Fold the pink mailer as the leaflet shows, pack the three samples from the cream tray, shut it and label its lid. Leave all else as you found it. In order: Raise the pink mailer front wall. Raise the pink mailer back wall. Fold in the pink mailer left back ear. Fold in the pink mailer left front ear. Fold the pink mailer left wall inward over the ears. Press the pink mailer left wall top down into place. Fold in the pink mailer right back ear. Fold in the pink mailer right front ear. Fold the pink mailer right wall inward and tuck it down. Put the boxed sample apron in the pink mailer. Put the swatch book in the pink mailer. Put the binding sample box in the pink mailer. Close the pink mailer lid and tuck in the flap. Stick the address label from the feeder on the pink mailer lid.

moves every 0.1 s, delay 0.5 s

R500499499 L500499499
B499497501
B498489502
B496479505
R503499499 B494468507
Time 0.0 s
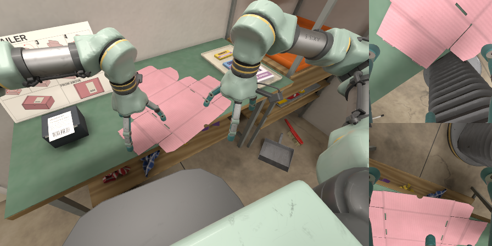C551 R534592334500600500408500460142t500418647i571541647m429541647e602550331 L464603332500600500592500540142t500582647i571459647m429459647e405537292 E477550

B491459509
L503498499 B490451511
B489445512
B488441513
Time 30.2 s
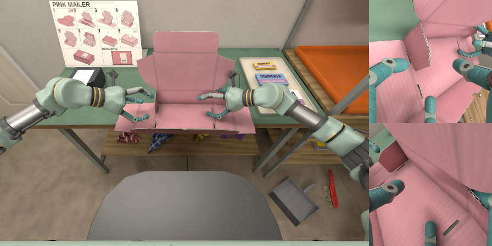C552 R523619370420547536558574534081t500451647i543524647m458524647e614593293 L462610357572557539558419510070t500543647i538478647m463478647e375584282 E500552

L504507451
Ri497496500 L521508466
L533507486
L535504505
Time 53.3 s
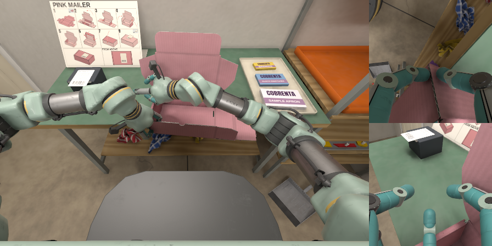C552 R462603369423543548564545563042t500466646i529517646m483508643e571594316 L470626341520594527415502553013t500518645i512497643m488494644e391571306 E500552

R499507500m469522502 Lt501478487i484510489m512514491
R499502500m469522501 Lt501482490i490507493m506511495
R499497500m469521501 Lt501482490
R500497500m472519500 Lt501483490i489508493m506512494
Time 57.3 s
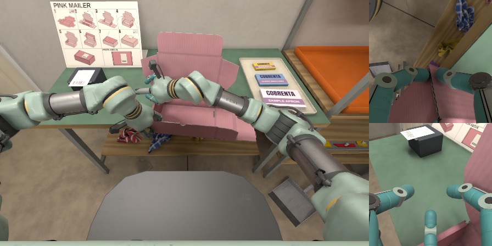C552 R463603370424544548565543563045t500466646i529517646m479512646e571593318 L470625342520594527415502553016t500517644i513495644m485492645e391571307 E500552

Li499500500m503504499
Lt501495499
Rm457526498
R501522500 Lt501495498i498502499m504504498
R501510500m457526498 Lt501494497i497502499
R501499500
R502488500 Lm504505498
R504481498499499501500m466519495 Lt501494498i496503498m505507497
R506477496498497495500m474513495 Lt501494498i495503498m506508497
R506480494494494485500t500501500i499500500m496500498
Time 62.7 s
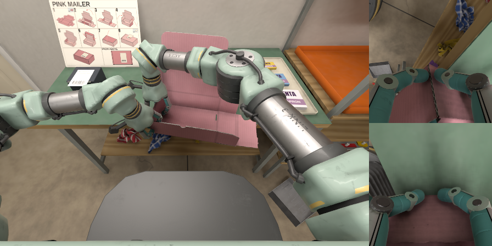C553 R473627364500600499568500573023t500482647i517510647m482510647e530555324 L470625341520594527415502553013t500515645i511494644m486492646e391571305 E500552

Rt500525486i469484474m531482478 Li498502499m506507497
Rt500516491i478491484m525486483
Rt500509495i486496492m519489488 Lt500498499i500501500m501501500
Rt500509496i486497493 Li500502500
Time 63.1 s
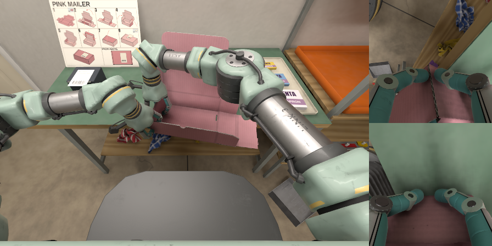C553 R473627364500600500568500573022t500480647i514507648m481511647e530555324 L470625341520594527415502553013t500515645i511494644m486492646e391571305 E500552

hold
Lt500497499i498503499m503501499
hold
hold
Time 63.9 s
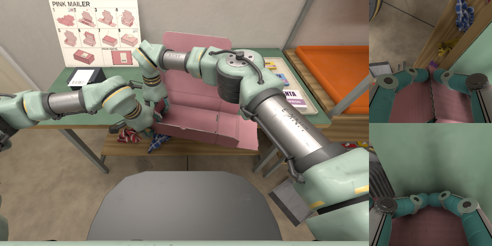C553 R473627364500600499568500573004t500490643i506501643m487508645e530555324 L470625341520594527415503553011t500513645i511494645m487494645e391571305 E500552

R499499496500490501500t500503498i494503498 L508499497501491500500t501493497
R499499496500491500500t500503499 L507499497501491500500t501493497
R499498497501491500500i494503499m511492494 L507499498501491500500t501493497
R499498497501491500500t500502499i496502499m508494495 L507499498500491500500t501494497m505503498
R500498497500493500500t500501500i498501500m503498499 L506499498500493500500t501493497i493505496m505504497
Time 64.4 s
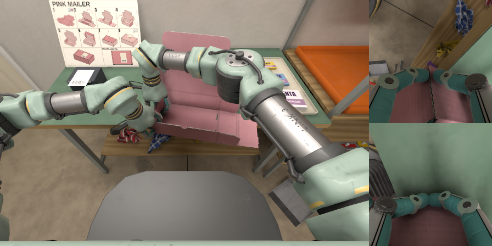C553 R473627364500600499564500577005t500490643i506501643m487508645e530555324 L471625341518594528413503548009t500513645i511495645m489494645e393571306 E500552

Rt500499500i501500500m499500500 Lt501492496i492506495m506504496
Rt500498500i502501500m498501500 Lt501494497i494505497m504503498
Rt500496499i503502499m498501499 Lt501495498i496504498m502502499
Rt500495500i504502500m497501500 Lt501496498
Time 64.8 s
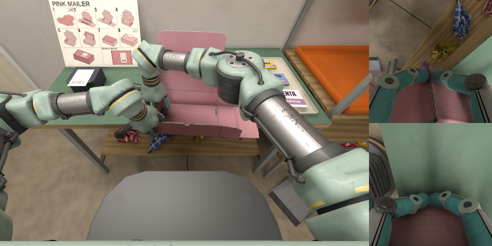C553 R472627363500600500555500583006t500490644i507502644m487508645e530556324 L473625340515594531408503539008t500512645i510495645m490493645e396572308 E500552

Rt500485502i515510502m489506501 Lt501496498
Rt500485503i516511503m489506501 Lt501496498i497503498m502502499
Rt500487502i514510502m492504501 Lt501496498
Lt501496498m501501499
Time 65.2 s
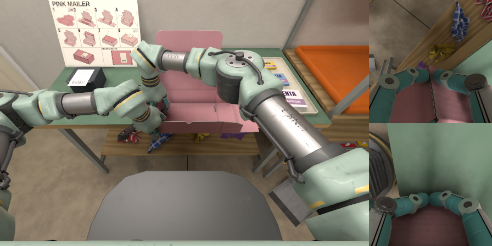C553 R472627363500600499550500587009t500489644i508502644m484510646e530556324 L474625340514594531406503533008t500512645i510495644m490493645e398572309 E500552

Lt501496498
hold
R501496499i501501500 Lt501496498m502502499
R501482499 Lt501496498
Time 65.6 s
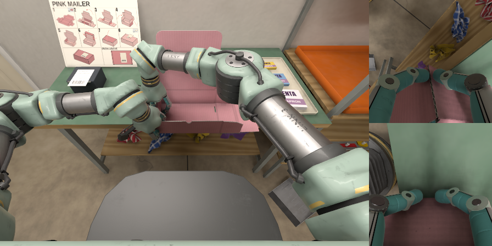C553 R472627363500600499550500587032t500476645i519509645m477514646e530556324 L474625340514594531406503533009t500513645i510495645m489493646e398572309 E500552

R501466499 Lt501496498i497504498m503502498
R501453499 Lt501496498
R501449499501501501500 Lt501496498
R500449499502503507500
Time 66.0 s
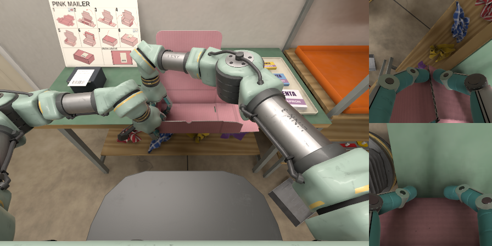C553 R472627363500600499550500587044t500470646i526515646m473515647e530556324 L474625340514594531406503533009t500513645i510495645m488493646e398572309 E500552

R499453500503505515500t500498500i501501500m499501500 Lt501495498i496504498
R498460501506509528500 Lt501495498m503503499
R495468502509513540500i502501500m498501500e579529510 Lt501495497i495505497e501501500
R494475503511516548500t500499500 Lt501495497
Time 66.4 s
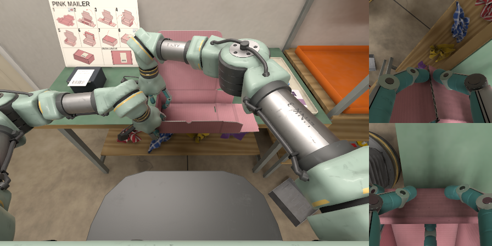C553 R472616363500600500550500587045t500470646i527515646m473515647e530550324 L474625340514594531406503533009t500513645i510495644m489493645e398572309 E500552

R492480504511517552500t500498500m498501500
R491483503511517552500i501501500 Lt501495498i497504498m503502499
R491488502511517551500
R493500501509514542500
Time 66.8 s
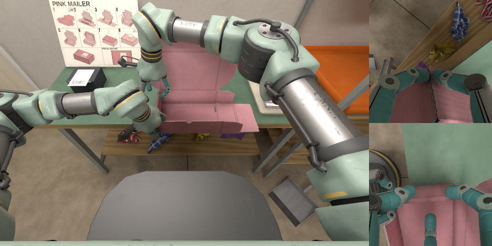C552 R471602364481598505555506583047t500468646i527516646m473516647e541543326 L474625340514594531406503533009t500512645i510495645m489493646e398572309 E500552

R495512501507510531500
R497514500504506518500 Lt501496498m502501498
Li498503499m501501499
Lt501497499
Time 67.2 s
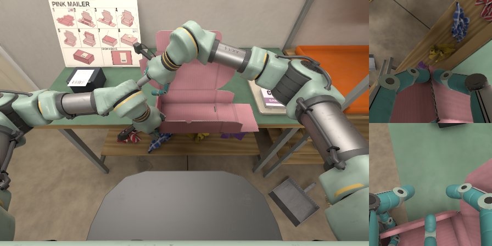C553 R466595366434571524560530574051t500466646i529517646m471517647e566562326 L474625340514594531406503533008t500513645i510495644m489493646e397572309 E500552

hold
Lt501496499i497503498m502502499
hold
hold
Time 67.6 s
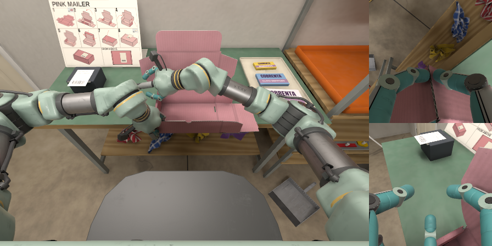C553 R464597367418544537555545570052t500466646i529517646m471517647e575586318 L474625340514594531406503533009t500513645i510495645m489493646e397572309 E500552

Lt501497498i498502499m501501499
R500500498 Lt500498499i499502499
Lt500499499i500501500m500501500
Lt500498499i499502499m501502499
Li498502499m502502499
Lt500496498i497503498m503503498
hold
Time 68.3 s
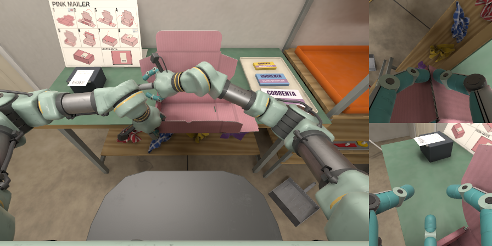C552 R464598367418542537555545570052t500466646i529517646m471517647e575589317 L474625340514594531406503533009t500513645i510495645m488493646e397572309 E500552

hold
R501505500 Li496503498m504503498
R502512500 Lt501495498
R502516500500499500500 Lt501495498
R503515499 Lt501495498
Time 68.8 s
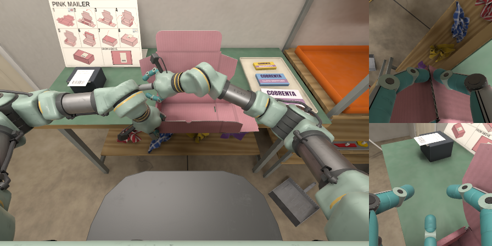C552 R463598367418543537555545570052t500466646i529517646m471517647e575589317 L474625340514594531406503533010t500513645i510495645m488492646e397572309 E500552

R503513499 Lt501496498m503503499
R503515500
R502518500m494505501
R502520500m490508502 L500499500i498503499m502502499
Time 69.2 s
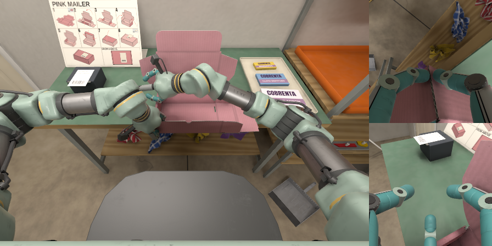C552 R463600367418543537555545570052t500466646i529517646m471517647e575590317 L474625340514594531406503533008t500513645i510495644m489493645e397572309 E500552

R501519500m487511503 Lt501496499m501501499
Rm483514504 Lt501497499i499502499
Rm479516504 Li499501499m500501499
Rm476519504 Lt500498499i500501500m500501500
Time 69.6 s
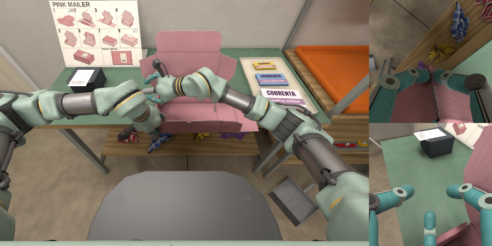C552 R464603367417543537555545571045t500466646i529517646m478511645e575591317 L474625340514594531406502533008t500513645i509495644m489493646e397572310 E500552

Rm473521504
Rm471523504
R499510501m469524503 Lt500497499
R500500501m467525503 Li499501499m501502499
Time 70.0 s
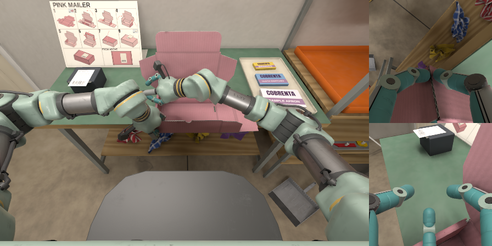C552 R465604368418543537555545570041t500466646i529517646m484507643e575591317 L474625341513594531406502533009t500513646i510496645m489493646e397573310 E500552

R500489501m466526502
R501481500m468525500 Lt500498499i499500500
R503474499m473521498 Lt500499500i500499501m500502500
R504469498m482513498 Lm501503499
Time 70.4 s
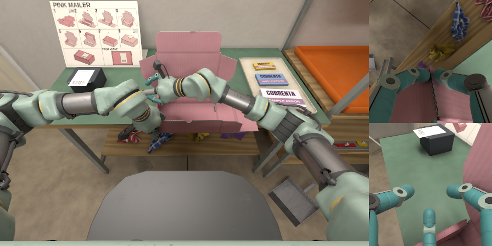C552 R465604368418544537555545570042t500466646i529517646m482509644e575591317 L474625341514594531406502533009t500513646i510496645m488493646e397573311 E500552

R503470497m491506499 Li499500500m500502500
Rm511491501 Li500500499m500499500
R500489498m521484501 Lt500501499i501500499m499499500
Rm521484500 Lt500503500i503499500m497498500
